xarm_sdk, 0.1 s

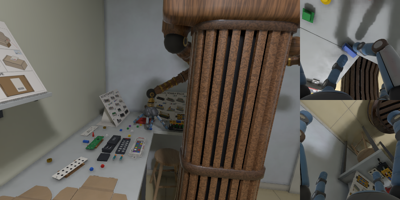R 428 -350 287, 0 0 -100, 0 100 0, 195, tips 0 -110 179, 109 0 179, 0 109 179, -109 0 179. L 416 383 28, 0 0 -100, 96 -30 0, 25, tips 0 23 179, 146 0 158, 0 -22 179, -146 0 158. Base. Camera -856 294 553, 97 7 -23, 9 -100 4
right.set_servo_cartesian([428.3, -350.0, 286.7, -180.0, -0.1, 180.0])
right.set_gripper_position(850)
right.move_thumb(0.0, -109.6, 178.9)
right.move_index(109.4, 0.0, 179.0)
right.move_middle(0.0, 109.4, 179.0)
right.move_ring(-109.4, 0.0, 179.0)
left.set_servo_cartesian([416.2, 382.6, 28.1, -179.9, 0.0, 72.8])
left.set_gripper_position(109)
left.move_thumb(0.0, 22.7, 178.7)
left.move_index(145.7, 0.0, 157.7)
left.move_middle(-0.4, -21.9, 178.9)
left.move_ring(-145.7, 0.0, 157.7)
base.move(0.0, 0.0, 0.0)

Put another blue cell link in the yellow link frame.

right.set_servo_cartesian([428.2, -350.1, 286.7, -180.0, -0.1, 180.0])
left.set_servo_cartesian([416.2, 382.9, 23.1, -179.9, -0.1, 72.9])
left.set_gripper_position(111)
left.move_thumb(0.0, 22.8, 178.7)
left.move_index(146.4, 0.0, 157.2)
left.move_middle(-0.4, -22.3, 179.1)
left.move_ring(-146.0, 0.0, 157.4)
base.move(0.1, 0.1, 0.0)
